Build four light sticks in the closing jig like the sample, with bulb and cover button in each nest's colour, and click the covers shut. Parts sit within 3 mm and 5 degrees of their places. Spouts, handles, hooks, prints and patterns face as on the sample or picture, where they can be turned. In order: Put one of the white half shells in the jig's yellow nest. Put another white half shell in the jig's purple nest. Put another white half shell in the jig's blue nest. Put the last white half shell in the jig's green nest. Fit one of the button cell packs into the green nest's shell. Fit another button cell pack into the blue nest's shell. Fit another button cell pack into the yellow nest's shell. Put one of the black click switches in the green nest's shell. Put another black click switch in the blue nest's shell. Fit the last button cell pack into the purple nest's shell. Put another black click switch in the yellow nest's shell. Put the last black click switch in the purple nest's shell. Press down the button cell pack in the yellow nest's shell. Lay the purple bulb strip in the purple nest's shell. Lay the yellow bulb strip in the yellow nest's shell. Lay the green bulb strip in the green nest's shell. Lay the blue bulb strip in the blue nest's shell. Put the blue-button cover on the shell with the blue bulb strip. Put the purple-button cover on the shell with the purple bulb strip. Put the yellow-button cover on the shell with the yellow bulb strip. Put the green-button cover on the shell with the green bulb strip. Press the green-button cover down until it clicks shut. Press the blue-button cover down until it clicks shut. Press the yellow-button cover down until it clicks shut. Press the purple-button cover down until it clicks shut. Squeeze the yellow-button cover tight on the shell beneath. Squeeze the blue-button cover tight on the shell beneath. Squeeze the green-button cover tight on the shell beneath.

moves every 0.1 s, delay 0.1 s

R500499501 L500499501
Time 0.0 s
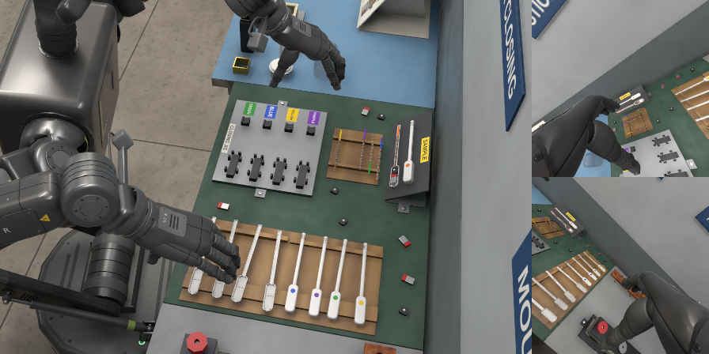C553 R474703366500600500600500498096t515488623i521606624m504606625r487607622l472604602e375664345 L521707462500600500400500502096t515512623i521394624m504394625r487393622l472396602e488676540

R499497501 L499497501
R499492501e501501493 L498492501e501501498
R498486501e502498489 L498485501500500499500e501499497
R498480501500500499500e503491487 L498479501e499494496
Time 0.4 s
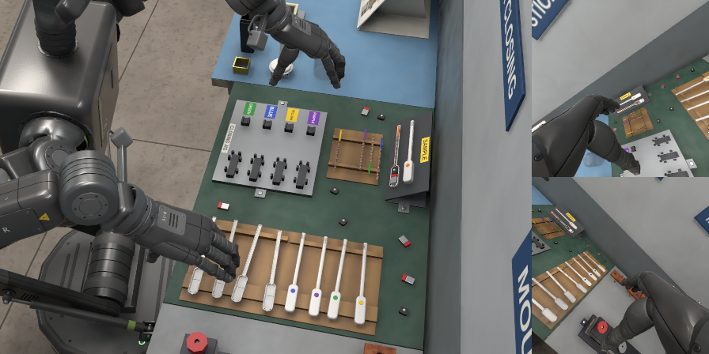C553 R474701366500600500600500498096t515488623i521606624m504606625r487607622l472604602e375665344 L520705462500600500400500502096t515512623i521394624m504394625r487393622l472396602e488676539

R498476501e503485489 L498476501e497488496
R499471501e504483490 L499472501e496486495
R499472502e505483491 L500473501e496485495
R500473502e504482492 L500474501e496484496
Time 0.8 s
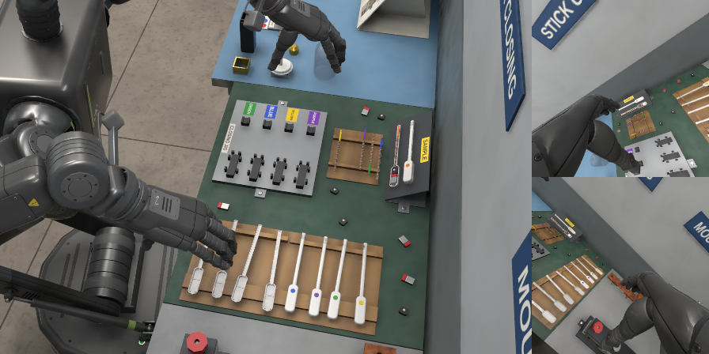C553 R474693366501600500600499498096t515488623i521606624m504606625r487607622l472604602e377660340 L520696462501600500400501502096t515512623i521394624m504394625r487393622l472396602e487672538

R500476501e503481493 L500476501e496484497
R501476501e503480494 L500477502e496484497
R500479501e503481495 L500479502e496484498
R500478501e503481495 L500478501e496483497
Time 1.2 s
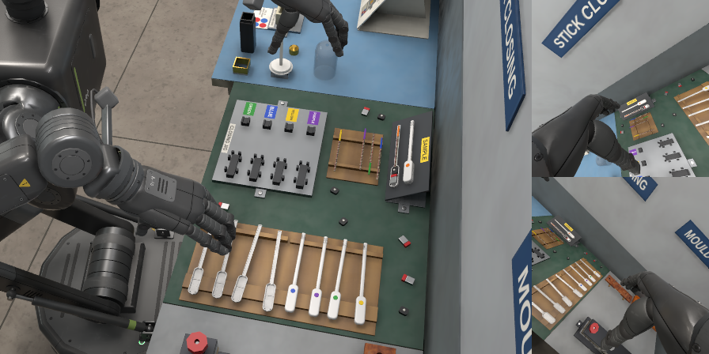C553 R474682366501600500600499498096t515488623i521606624m504606625r487607622l472604602e378652337 L520685462501600501400501502096t515512623i521394624m504394625r487393622l472396602e485665536

R500477501e503481495 L501478501e497483496
R501478502e503481495 L501479501e497483497
R501478501e503481496 L501479501e497484497
R501477501e503481496 L500478501e498483497
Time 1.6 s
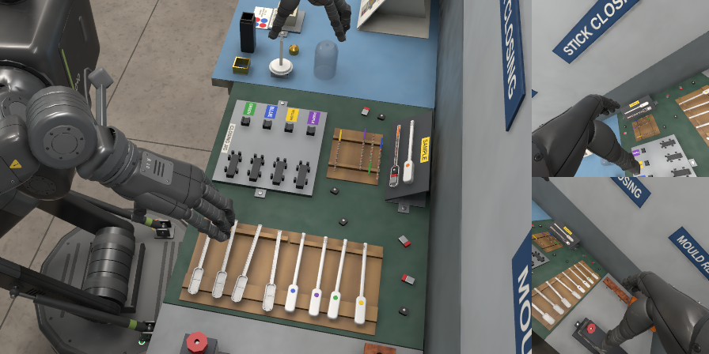C553 R474673366501600500600499498096t515488623i521606624m504606625r487607622l472604602e379644335 L520676462501600501400501502096t515512623i521394624m504394625r487393622l472396602e484659535

R500477501e503481496 L500478501e498484496
R500476502e504480496 L501476501e498483496
R501475502e504480496 L501476501e499483495
R501475501e504480497 L500477502e499484496
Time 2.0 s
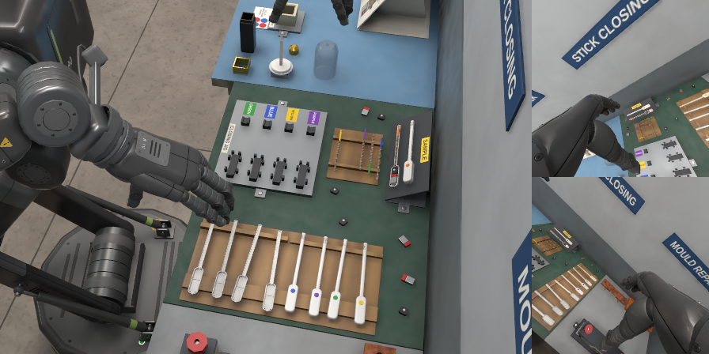C553 R474664366501600500600499498096t515488623i521606624m504606625r487607622l472604602e381636333 L520667461501600500400501502096t515512623i521394624m504394625r487393622l472396602e483652534

R501478501e504482496 L500479502500500501500e500486496
R501479501e504483496 L500480501e500487495
R500483501e503485496 L501484501e501490495
R500489502500500501500e503491497 L500489501e501497495
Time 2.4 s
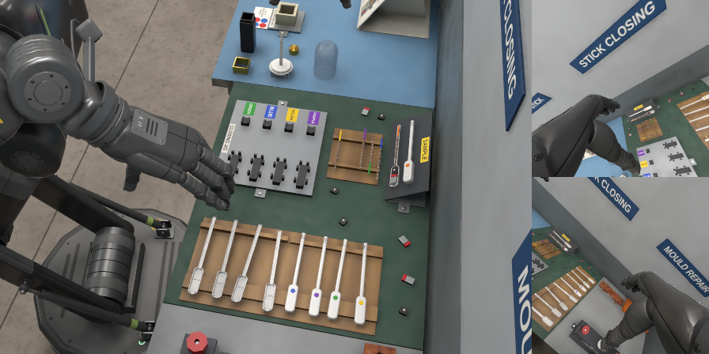C553 R474655366501600500600499498096t515488623i521606624m504606625r487607622l472604602e382629332 L520659462500600500400500502096t515512623i521394624m504394625r487393622l472396602e483646533

Re503499498 Le502503495
hold
R499497501
hold
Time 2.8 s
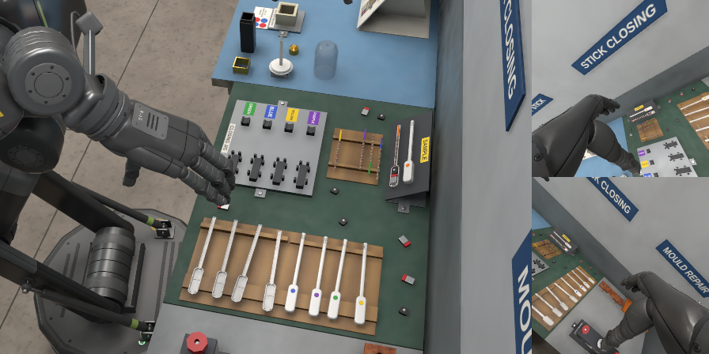C553 R475654366500600500600500498096t515488623i521606624m504606625r487607622l472604602e383627331 L521657462500600501400500502096t515512623i521394624m504394625r487393622l472396602e483646531

hold
hold
B503498496
B512493483
B525486465
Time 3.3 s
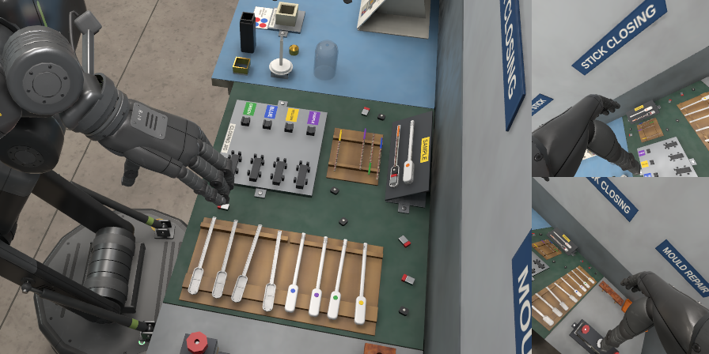C553 R474654366500600500600500498096t515488623i521606624m504606625r487607622l472604602e383627331 L521657462500600500400500502096t515512623i521394624m504394625r487393622l472396602e483646531

B537479449
B546473438
B551469432
B551469432
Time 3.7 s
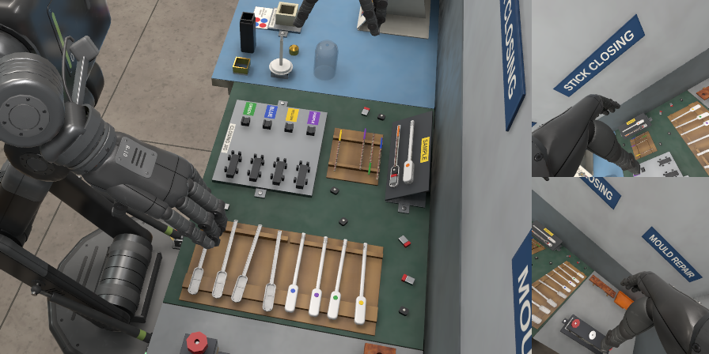C553 R474653349500600500599500485096t515488623i521606624m504606625r487607622l472604602e380627326 L532657438500600500401500515096t515512623i521394624m504394625r487393622l472396602e505646511

B546472437
B537477447
B525485463
B512493482
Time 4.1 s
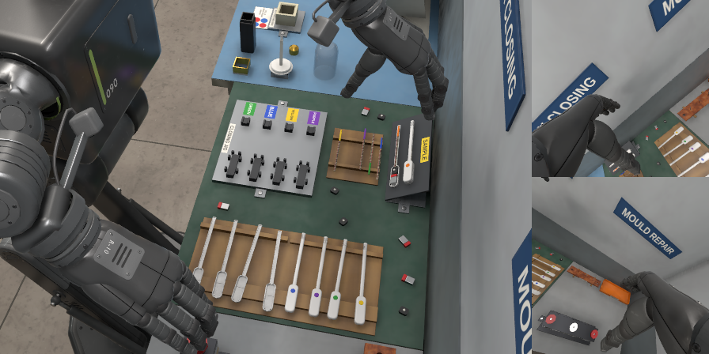C553 R472654322500600501594501467096t515488623i521606624m504606625r487607622l472604602e373627319 L545658399500600501406499533096t515512623i521394624m504394625r487393622l472396602e530646478

hold
hold
hold
hold
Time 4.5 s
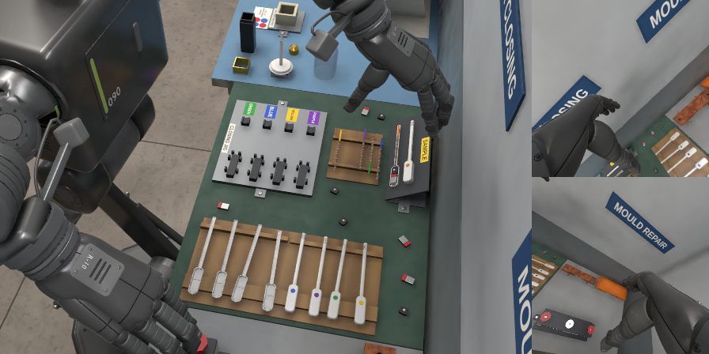C553 R469653320500600500593500464096t515488623i521606624m504606625r487607622l472604602e371626318 L545657395500600500407500536096t515512623i521394624m504394625r487393622l472396602e533646473

hold
hold
hold
hold
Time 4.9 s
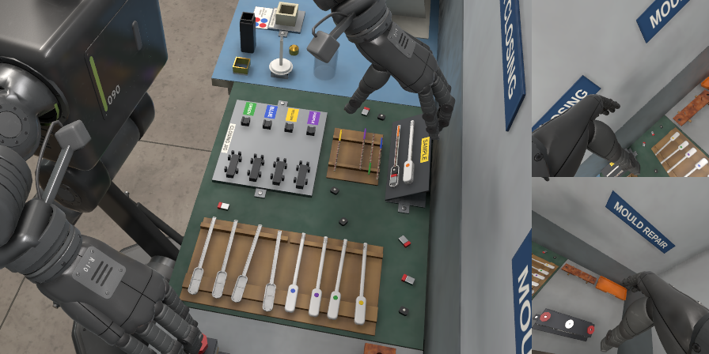C553 R469654319500600501593500464096t515488623i521606624m504606625r487607622l472604602e372627318 L545657394500600501407500536096t515512623i521394624m504394625r487393622l472396602e533646472

hold
hold
hold
Li501500500r500505501
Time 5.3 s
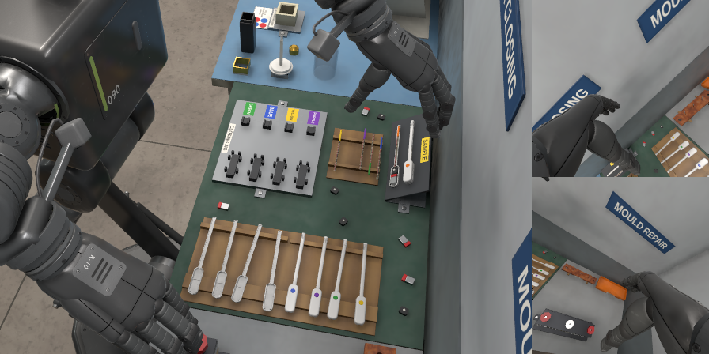C553 R469653320500600500593500464096t515488623i521606624m504606625r487607622l472604602e372627318 L545657394500600500407500536096t515512623i521394624m504394625r487393622l472396602e533646473

Lm501500500r500528499l501515506
Li502500500m502500500r501560477l505546502
Lr502559452l507563478
Lr504534448l506548454
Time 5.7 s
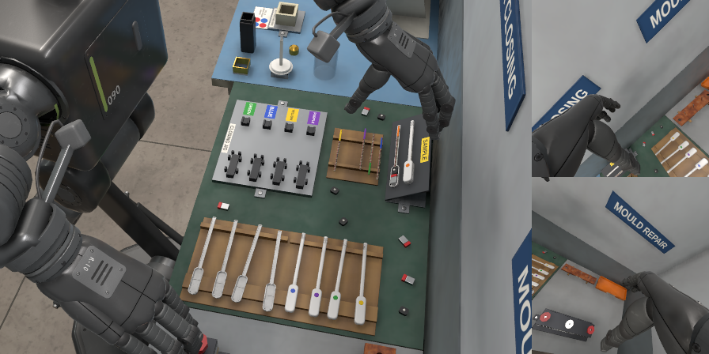C553 R469654319500600500593500464096t515488623i521606624m504606625r487607622l472604602e372627318 L545657394500600501407500536096t515512623i522394624m505394625r486426619l473414609e533646472

Lr502508467l504519457
Ll500501478
Ll501500496
L499500501t500496501i501507501m500504500r500500499l501500497
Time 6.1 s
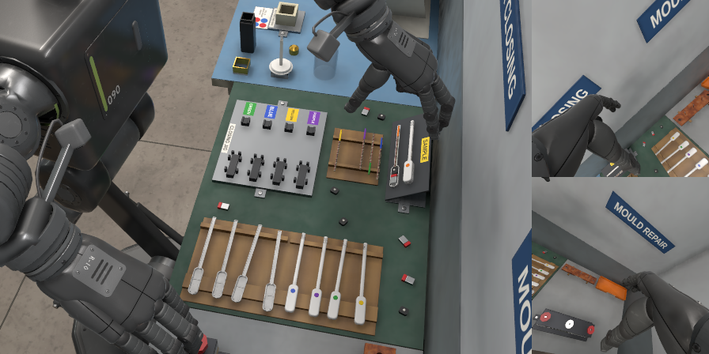C553 R469654320500600500593500464096t515488623i521606624m504606625r487607622l472604602e372627318 L545657394500600500407500536096t515512623i523394624m506394625r490460568l478462564e533646472

L498502502t500490501i501513501m500510500r500500499e500498501
L494507502t500489501i500514501m500512500l500499498e501496506
L488515503t500487500i500512500m500512500e501494509
L482526504499499499500t500488500i500511500m500512500e501492512
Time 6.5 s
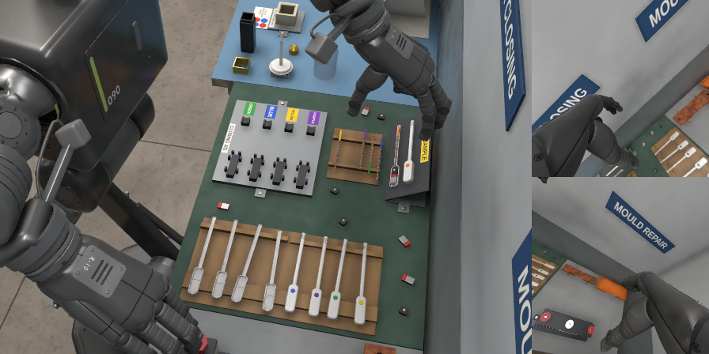C553 R469654320500600500593500464096t515488623i521606624m504606625r487607622l472604602e372627318 L544658394500600501407500536084t515503624i524407626m506403625r490460566l479461560e533645473

L476540505t500487500i500511500m500512500e501494514
L473545506500498500500t500486500i500511500m500512500e501496510
L472553506500498500500t500488500i500512500m500512500e501508503
L473555505t500490500i500512500m500512500
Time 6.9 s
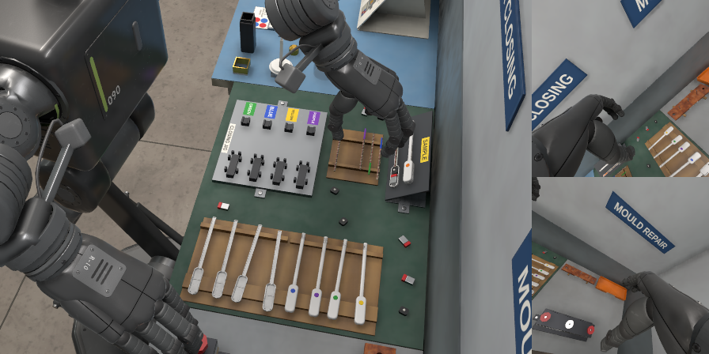C553 R469653320500600500593500464096t515488623i521606624m504606625r487607622l472604602e372627318 L537670395501600500406501535058t515490624i524419626m506416625r490460566l479461560e534643479

L473557505500499500500t500491500i500513500m500512500
L473555505500499500500t500491500i500506500m500512500
L473555505500499500500t500490500i500506500m500505500
L472555505499499500500t500497500m500505500e497531491
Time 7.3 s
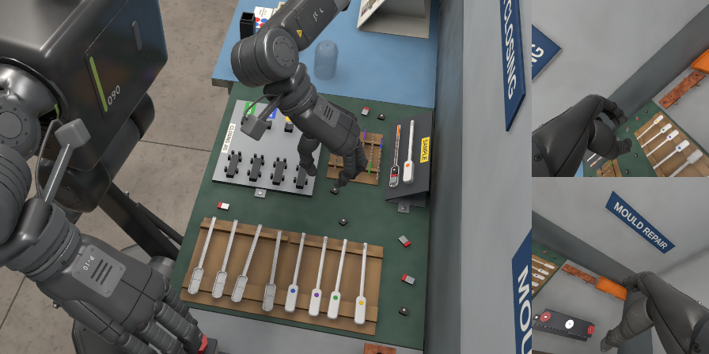C553 R469653320500600500593500464096t515488623i521606624m504606625r487607622l472604602e372627318 L525695397502600500405502532028t515476624i524435626m506432625r490460566l479461560e534654477

L472556505t500496500m501503500e494532488
L473555505500499499500t500497499i500503499m500502499e493533487
L473556505500498499500t501485496i499508497m500507497r500500498l500500498e491535486
L472556505t500498500i500500499m500501500r500500499l500500499e489535486
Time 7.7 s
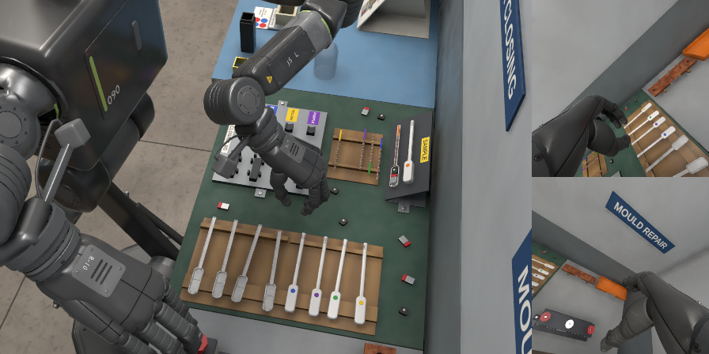C553 R469653320500600500593500464096t515488623i521606624m504606625r487607622l472604602e372627318 L515715399502600499405502531019t515471624i524438626m506437625r490460566l479461560e533667473

L472555505t501492498i499503499m500504499r500500499e487536488
L474555505500499500500t499506502i500496502m500497502r500500501l500500501e484538489
L475555505500498500500m500498501e481542492
L477554505499498499500
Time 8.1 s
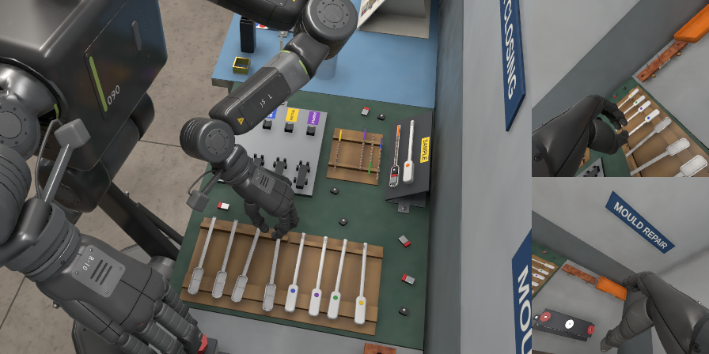C553 R469653320500600500593500464096t515488623i521606624m504606625r487607622l472604602e372627318 L503740401503600499405503530007t516463623i523441624m506441624r490460565l478461559e527681469

L480549504
L484543503500499499500
L489533503500499500500e487518495
L493523502e491510496
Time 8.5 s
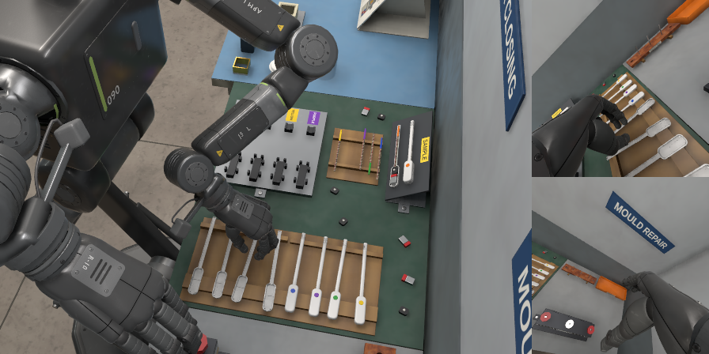C553 R469653320500600500593500464096t515488623i521606624m504606625r487607622l472604602e372627318 L494760402504600499404504527015t515468624i523439626m506438625r490460566l478461560e520696467

L497512501
L499505501
hold
hold
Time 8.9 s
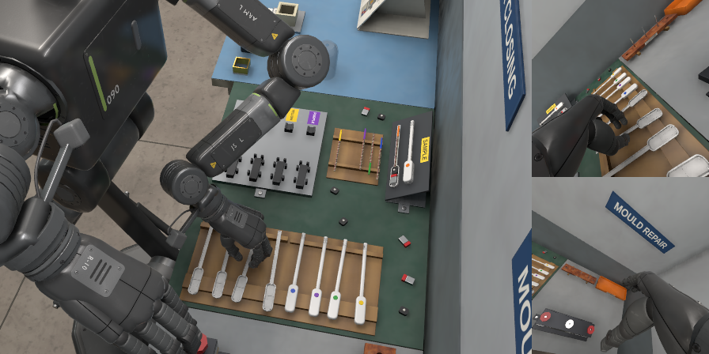C553 R469653320500600500593500464096t515488623i521606624m504606625r487607622l472604602e372627318 L492767402504600499404504527015t515468624i523439626m506438625r490460566l478461560e517699466

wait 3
L501499501
hold
L501499501
hold
hold
L501502500
L501506500
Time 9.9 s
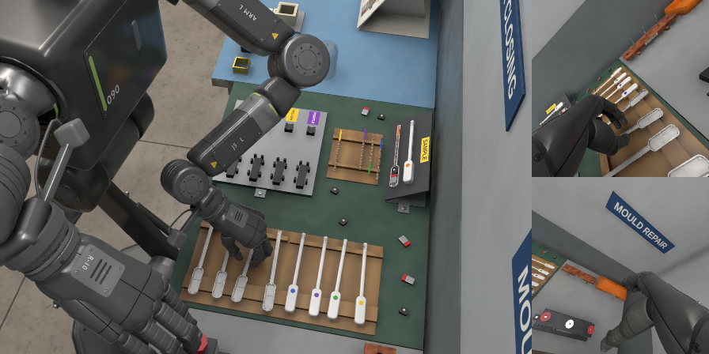C553 R469653320500600500593500464096t515488623i521606624m504606625r487607622l472604602e372627318 L492767402504600499404504527015t515468624i523439626m506438625r490460566l478461560e517698466

L501509500
L501510500
L501508500
L500506500
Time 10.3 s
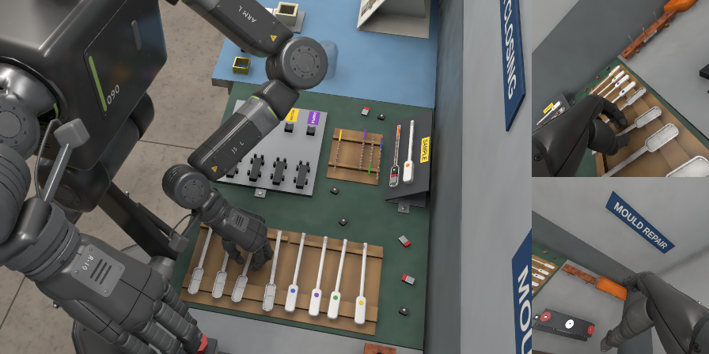C553 R469653320500600500593500464096t515488623i521606624m504606625r487607622l472604602e372627318 L493770402504600499404504527015t515468624i523439626m506438625r490460566l478461560e516700466

L500503500
hold
hold
Lt500497500i500504500m500503500
Lt500494500i500506500m500505500
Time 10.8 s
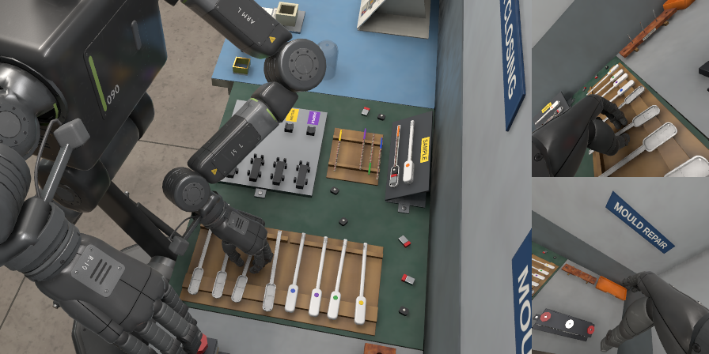C553 R469653320500600500593500464096t515488623i521606624m504606625r487607622l472604602e372627318 L492772402504600499404504527015t515468624i523439626m506438625r490460566l478461560e516701466

L501500501i500506500m500505500
Lt500495500i500506500m500505500
Lt501500500i500502500m500505500
Lt500497499i500503499m500501499
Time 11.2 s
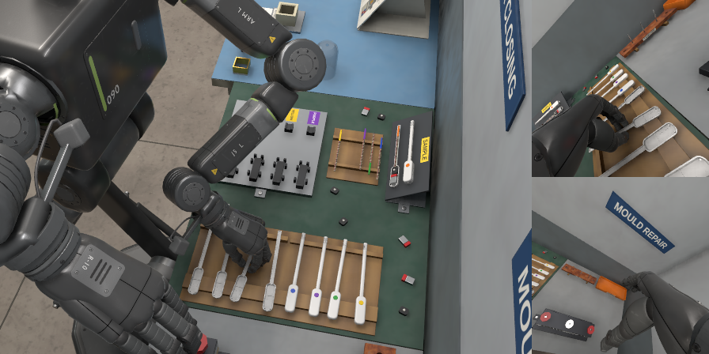C553 R469653320500600500593500464096t515488623i521606624m504606625r487607622l472604602e372627318 L493772402504600499404504527006t515464625i524444626m506443626r490460566l478461560e516701466

Lt501492497i499504498m500502498r500500498l501499498
Lt501491497r500500497
Lt501491498i499504499m500503499l501500497
Lt501492498r500500497l500500498
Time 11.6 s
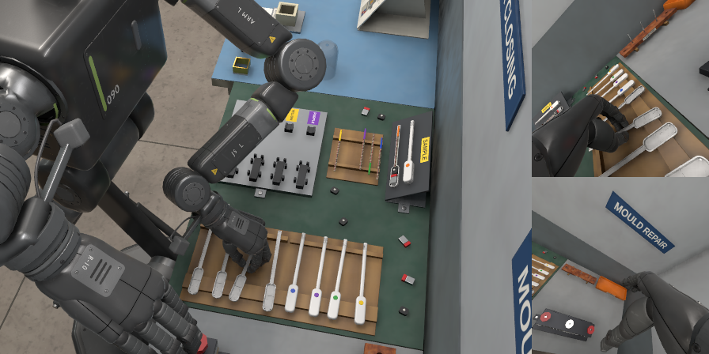C553 R469653320500600500593500464096t515488623i521606624m504606625r487607622l472604602e372627318 L493772402504600499404504527004t515463624i524445626m506444625r490460564l479460558e516701466

Li499505498r500500497l500500498
hold
Lr500499497l500499498
hold
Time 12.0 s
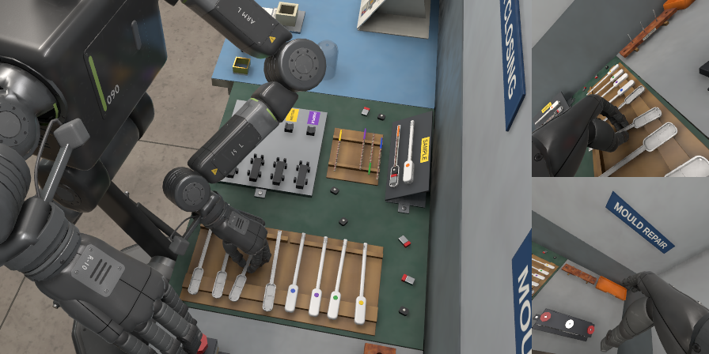C553 R469653320500600500593500464096t515488623i521606624m504606625r487607622l472604602e372627318 L493772402504600499404504527004t515463625i524445626m507444626r490460560l479460555e516701466

L500498501
L500496501r500499499l500500498
L501490502
L502483504e506492500
L504479513500499500500e510489507
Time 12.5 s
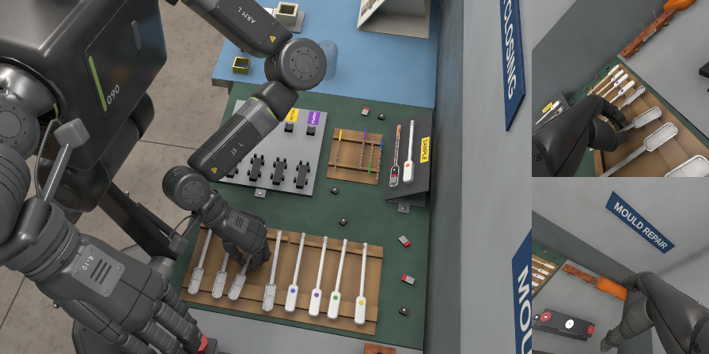C553 R469653320500600500593500464096t515488623i521606624m504606625r487607622l472604602e372627318 L492771402504600499404504527004t515463625i524445626m507444626r490459559l478459553e516700467

L507479527e514488519
L512484543500499500500e517488535
L515491557499498500500e517487548
L517496564e514485557
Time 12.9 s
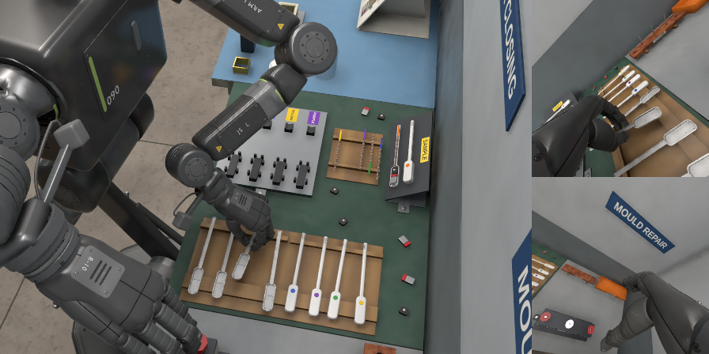C553 R469654319500600500593500464096t515488623i521606624m504606625r487607622l472604602e372627318 L495763411504600499404505526004t515463625i524445626m507444626r490458558l478460552e522695474

L517499566500498500500e511482561
L517500566e504482567
L517500565500498501500e490488580
L517501565e476490592
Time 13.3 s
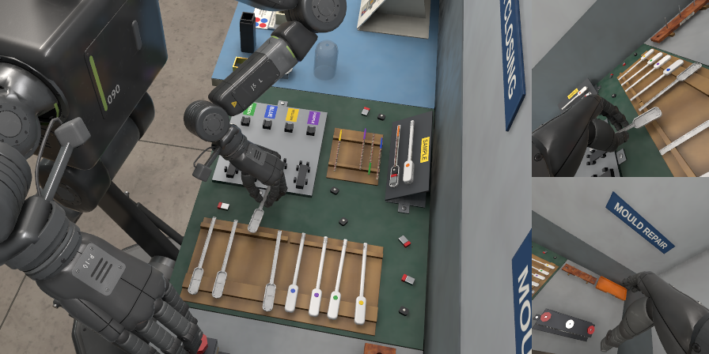C553 R469653320500600500593500464096t515488623i521606624m504606625r487607622l472604602e372627318 L501762434504600498403505524004t515463625i524445626m507444626r490458558l478460552e526689499

L516503563500498500500e467488587
L514505556500498499500e465485572
L513508548
L511509537499499500500
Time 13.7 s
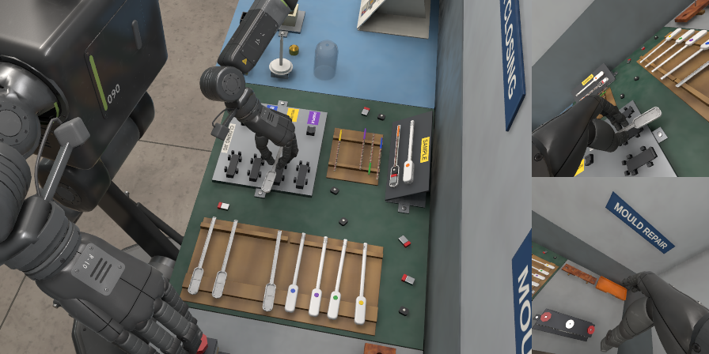C553 R469653320500600500593500464096t515488623i521606624m504606625r487607622l472604602e372627318 L507763459504600498402504521004t515463625i524445626m507444626r490458558l478460552e515684532

L508508525499499500500i500504499m499504498
L505506516
L503503508500499500500
L502501504
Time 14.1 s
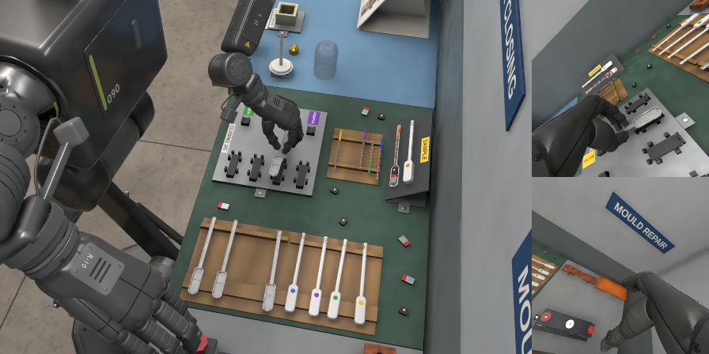C553 R469653320500600500593500464096t515488623i521606624m504606625r487607622l472604602e372627318 L511766473504600497402505520004t515463625i524445626m506444625r490458558l478460552e508679543

hold
L501500500
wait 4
L500500499
hold
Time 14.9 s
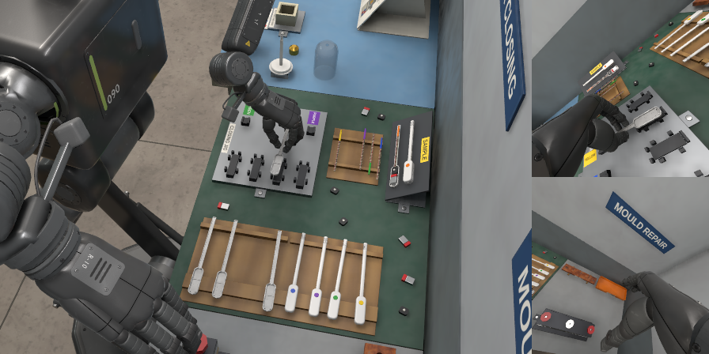C553 R469653320500600500593500464096t515488623i521606624m504606625r487607622l472604602e372627318 L511766474504600497402505519004t515463625i525445626m506444625r490458558l478460552e507678544

hold
L501500500
Li498505498
hold
L501501500500499500500
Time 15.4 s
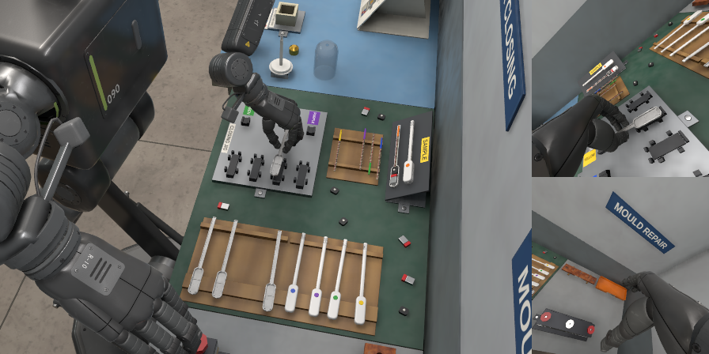C553 R469653320500600500593500464096t515488623i521606624m504606625r487607622l472604602e372627318 L511767474504600497402505519004t515463625i524445626m506444625r490458558l478460552e508679544

L502503500500498500500
L502505500500497500500
L502506500501497500500
L502507500501497500500
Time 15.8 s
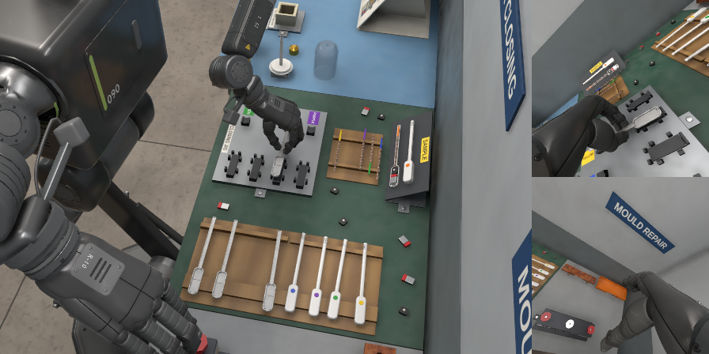C553 R469653320500600500593500464096t515488623i521606624m504606625r487607622l472604602e372627318 L511768474504600497401505516004t515463625i524445626m506444625r490458558l478460552e508680543

L501506500
L501504500t501496499i500502499m500502499
L501502500t499500500i500501500m500501500
L501501500t500501500i500499500m500499500
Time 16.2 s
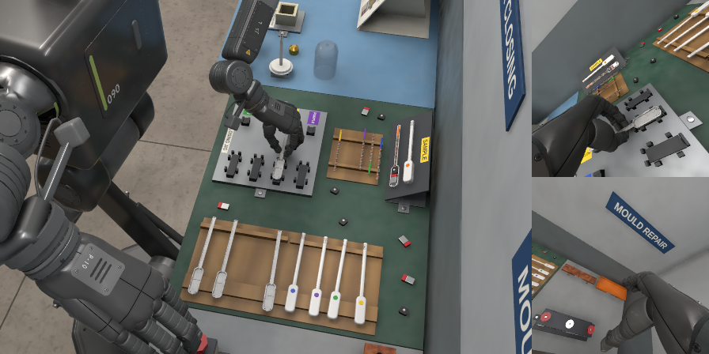C553 R469653320500600500593500464096t515488623i521606624m504606625r487607622l472604602e372627318 L512770474504600498401505514004t515463625i524445626m506444625r490458558l478460552e508682541

Lt500501500i500498500m500498500
Lt500502500i500497500m500497500
Lt500503500i500497500m500497500
Li500495500m500497500r500500501l500500501
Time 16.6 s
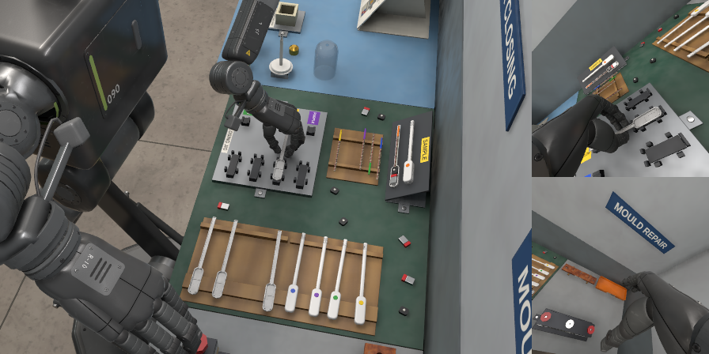C553 R469653320500600500593500464096t515488623i521606624m504606625r487607622l472604602e372627318 L512771474505600498401505514009t515466625i524442626m506441626r490458558l478460552e508682541

Lr500500503l501502502
Li500498500r500500504l501502503
Ll500501505
L501498500
